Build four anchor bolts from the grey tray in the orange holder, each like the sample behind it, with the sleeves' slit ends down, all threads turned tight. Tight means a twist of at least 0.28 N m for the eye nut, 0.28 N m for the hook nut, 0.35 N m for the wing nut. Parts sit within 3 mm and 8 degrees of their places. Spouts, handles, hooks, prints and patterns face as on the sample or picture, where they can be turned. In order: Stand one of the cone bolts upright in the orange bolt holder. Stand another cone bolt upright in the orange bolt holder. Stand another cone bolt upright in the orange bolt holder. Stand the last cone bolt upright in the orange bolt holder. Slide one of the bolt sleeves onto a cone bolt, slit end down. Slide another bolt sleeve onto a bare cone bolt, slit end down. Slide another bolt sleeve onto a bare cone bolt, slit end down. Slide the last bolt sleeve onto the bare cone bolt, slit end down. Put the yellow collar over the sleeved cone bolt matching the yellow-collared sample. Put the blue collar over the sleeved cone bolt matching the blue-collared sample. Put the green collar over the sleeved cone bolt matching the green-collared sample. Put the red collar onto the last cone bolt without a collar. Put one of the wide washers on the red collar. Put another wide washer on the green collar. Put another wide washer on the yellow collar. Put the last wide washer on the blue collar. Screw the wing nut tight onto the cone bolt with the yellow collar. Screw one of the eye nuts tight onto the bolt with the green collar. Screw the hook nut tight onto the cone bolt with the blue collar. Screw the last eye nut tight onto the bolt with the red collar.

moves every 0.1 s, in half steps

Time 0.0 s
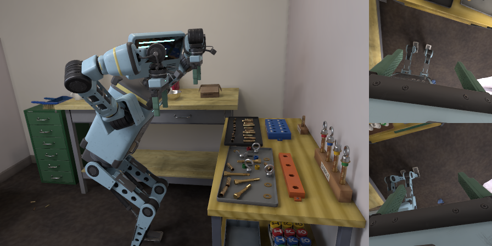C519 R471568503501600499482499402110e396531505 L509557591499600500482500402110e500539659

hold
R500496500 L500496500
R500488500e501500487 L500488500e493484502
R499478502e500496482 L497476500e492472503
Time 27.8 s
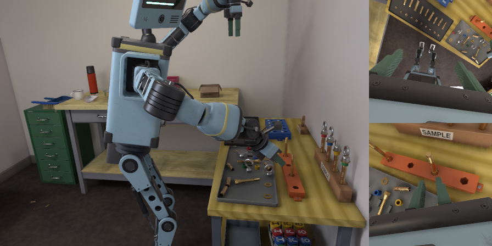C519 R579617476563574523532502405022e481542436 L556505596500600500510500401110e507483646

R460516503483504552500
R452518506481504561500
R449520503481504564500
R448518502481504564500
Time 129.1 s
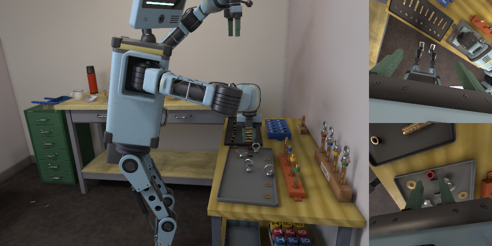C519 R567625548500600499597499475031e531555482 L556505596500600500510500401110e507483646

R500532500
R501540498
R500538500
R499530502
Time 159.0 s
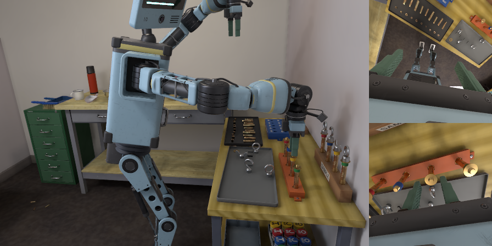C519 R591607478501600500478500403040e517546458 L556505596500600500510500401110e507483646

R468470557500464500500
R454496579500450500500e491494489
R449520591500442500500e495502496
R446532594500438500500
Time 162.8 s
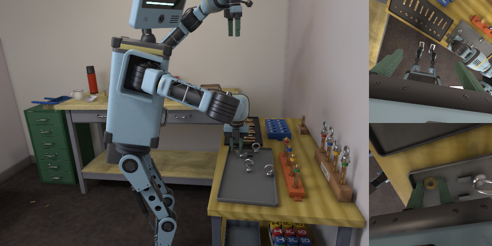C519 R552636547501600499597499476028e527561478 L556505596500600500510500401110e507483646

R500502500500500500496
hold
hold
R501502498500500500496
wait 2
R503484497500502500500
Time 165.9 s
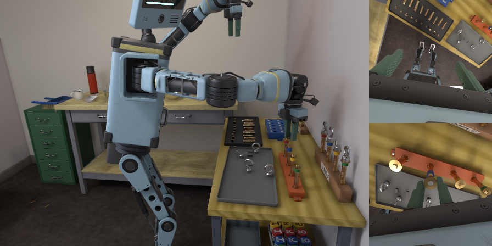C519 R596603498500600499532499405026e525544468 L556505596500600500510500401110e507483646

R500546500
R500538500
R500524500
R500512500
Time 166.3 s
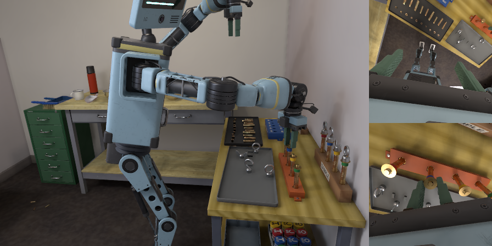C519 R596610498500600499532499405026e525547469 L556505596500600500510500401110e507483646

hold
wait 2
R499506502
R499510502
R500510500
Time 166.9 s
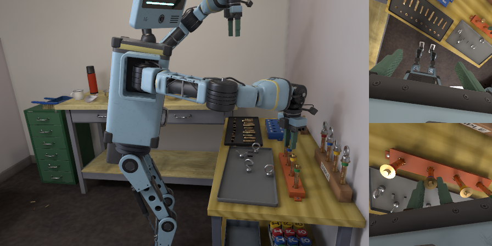C519 R595612498500600499532499405026e525548469 L556505596500600500510500401110e507483646

hold
hold
hold
R500502500500500500511
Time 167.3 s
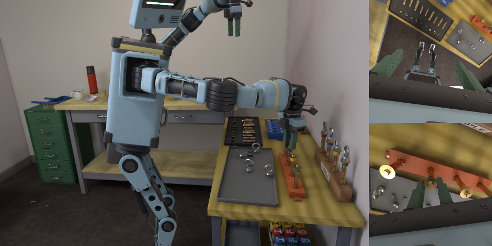C519 R596612498500600499532499405026e525548469 L556505596500600500510500401110e507483646

hold
hold
hold
R500490500
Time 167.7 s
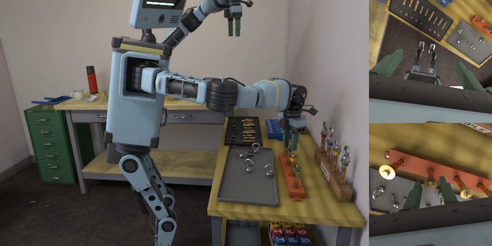C519 R596612498500600499532499405037e525548469 L556505596500600500510500401110e507483646

R500470500
R493456505500488500500
R480458517500466500500
R468478525500446500500
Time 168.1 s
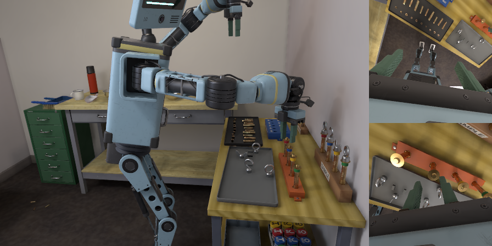C519 R593604500500600499547499412037e524545467 L556505596500600500510500401110e507483646

R459502531500434500500
R458520532502430501500e488502484
R458526532502428501500e489502488
R458524532500428500500
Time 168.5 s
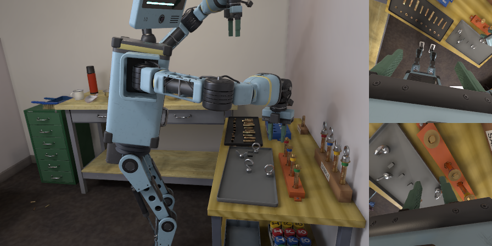C519 R584607507500600500585499447037e521546463 L556505596500600500510500401110e507483646

R457522534500430500500
R457526534500428500500
R458524532500428500500
R457524534500428500500
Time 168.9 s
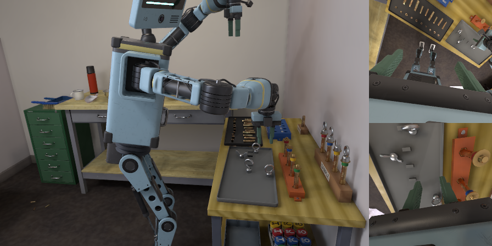C519 R575613514501600499600499498037e519548462 L556505596500600500510500401110e507483646

R458524532500430500500e498502499
R457524534500428500500
R457522534500428500500
R457524534502428501500
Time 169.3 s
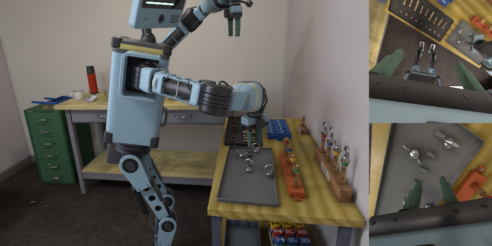C519 R565618521501600499587499549037e519549461 L556505596500600500510500401110e507483646

R458526532500430500500
R459524531500432500500
R461522529500434500500
R468518525500446500500e505500507
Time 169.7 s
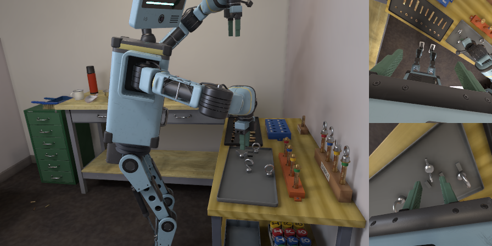C519 R557623528501600500553500585037e519552462 L556505596500600500510500401110e507483646

R477512517500464500500
R488506511500480500500
R495504503500492503500
hold
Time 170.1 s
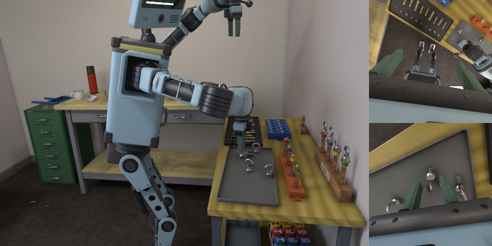C519 R555624530500600500541500591037e520552463 L556505596500600500510500401110e507483646

R500498500500500500500
R500500500
hold
R500508500500500500496
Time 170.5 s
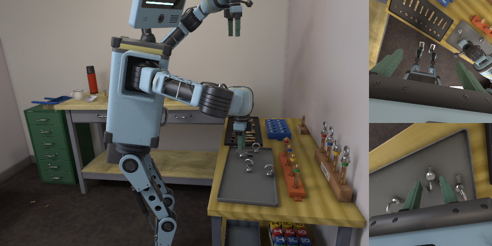C519 R555624530501600500541500591037e520552463 L556505596500600500510500401110e507483646

R500518500
R500530500
R501540498
R501540498
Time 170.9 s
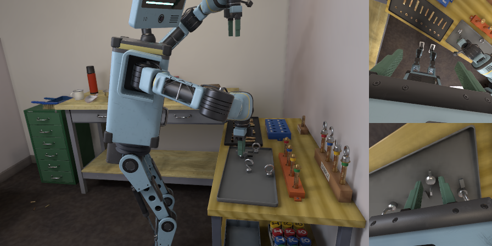C519 R555631529500600499541500591033e520554464 L556505596500600500510500401110e507483646

R500530500
R500518500
hold
hold
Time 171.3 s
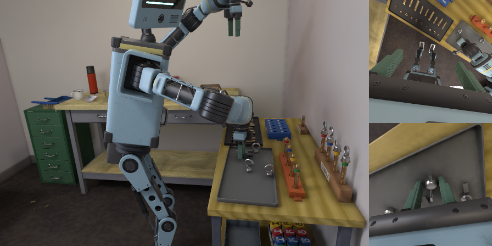C519 R555635530501600500541500591033e520557465 L556505596500600500510500401110e507483646

hold
R500500500500500500466
hold
hold
hold
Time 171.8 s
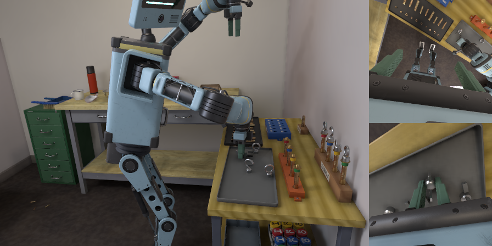C519 R555635529501600500541500591021e520556465 L556505596500600500510500401110e507483646

hold
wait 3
R501480498
R506460490
R526448464500496500500
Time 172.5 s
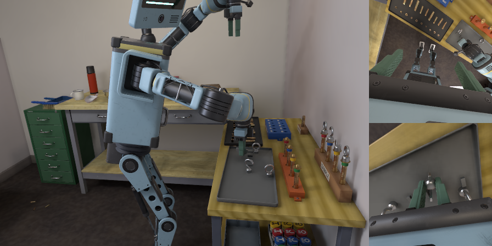C519 R556629528501600500540500592021e519555464 L556505596500600500510500401110e507483646

R544446438500494500500
R555444423500492500500
R554446420500492500500
R554448420500492500500e484468478
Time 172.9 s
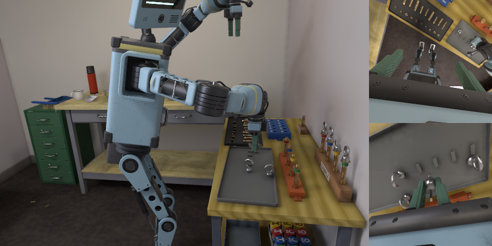C519 R567617512500600500535500594021e515548458 L556505596500600500510500401110e507483646

R556446421500492500500e489468482
R556446421500492500500
R554446420498494499500
R556444421498492499500
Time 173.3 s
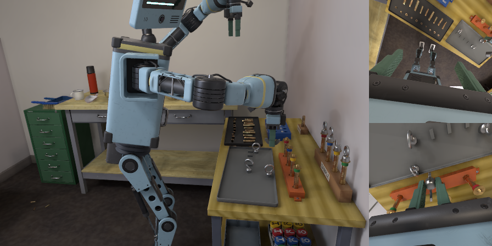C519 R579606495500600500530500595021e513543455 L556505596500600500510500401110e507483646

R555448423500492500500
R556448421500492500500
R553456427498492499500
R537486452
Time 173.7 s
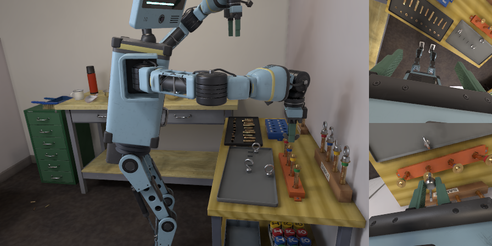C519 R590596479500600500524499597021e516539457 L556505596500600500510500401110e507483646

R515518476
R504522493
hold
hold
hold
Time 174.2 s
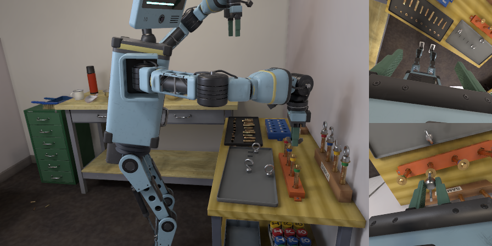C519 R591599477501600500524500597021e516541457 L556505596500600500510500401110e507483646

R500518500
R500534500e505506504
R502542501500500503500
R502536501
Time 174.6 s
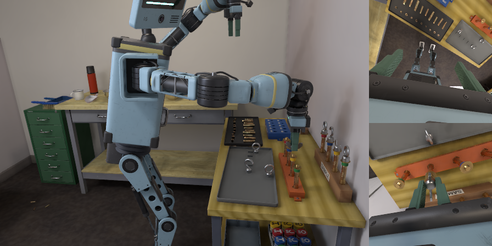C519 R591604477500600500524500597021e517542458 L556505596500600500510500401110e507483646

R499532502
R500518500
R500508500
hold
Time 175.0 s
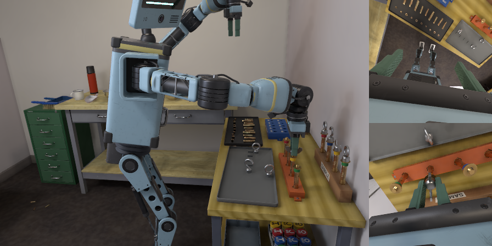C519 R591608477500600500524500597021e517544459 L556505596500600500510500401110e507483646

hold
R500508500500524500500
R500508500500552500500
R498508499500576500500
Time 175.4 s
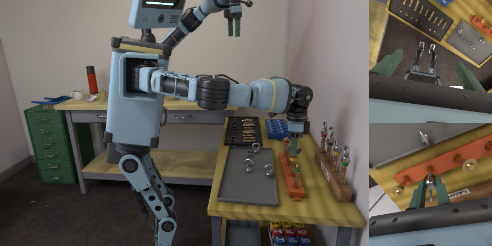C519 R591608477500600500541500591021e517544459 L556505596500600500510500401110e507483646

R500508500500594500500e500498500
R500506500500606500500
R500506500499606502500
R500506500499606502500
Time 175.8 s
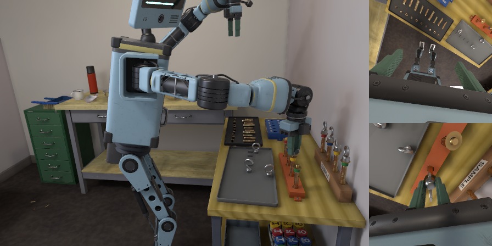C519 R591608477500600500591500541021e517544459 L556505596500600500510500401110e507483646

R498506499500606500500
R498506499500606500500e498498499
R498506499500606500500
R500506500499606502500
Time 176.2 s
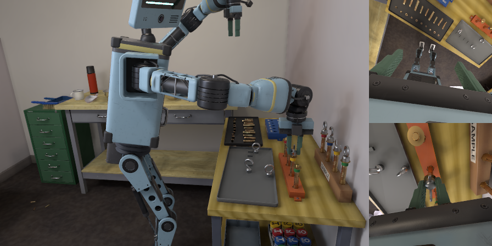C519 R591608477501600500594499466021e517544459 L556505596500600500510500401110e507483646

R500506500499608502500
R500506500500606500500e500500500
R498506499500606500500
R498504499500606500500
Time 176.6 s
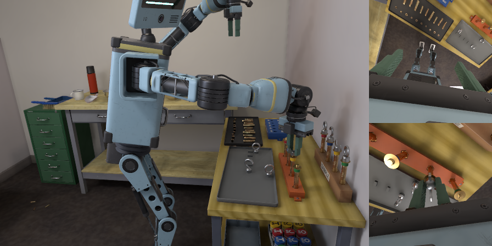C519 R591608477500600499543499410021e517544459 L556505596500600500510500401110e507483646

R500504500502608501500
R500504500502608501500e500498500
R500504500500606500500
R499504502500604500500
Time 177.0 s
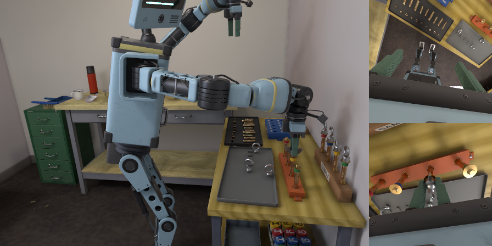C519 R591609477500600499467499406021e517544459 L556505596500600500510500401110e507483646

R500504500500608500500
R500504500500608500500e500498500
R500504500500606500500
R500504500500606500500
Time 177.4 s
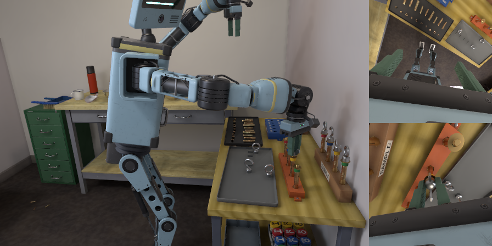C519 R591609477500600499410499456021e517544459 L556505596500600500510500401110e507483646

R500504500500608500500
R500502500500606500500
R500502500500606500500e498496499
R500502500500606500500
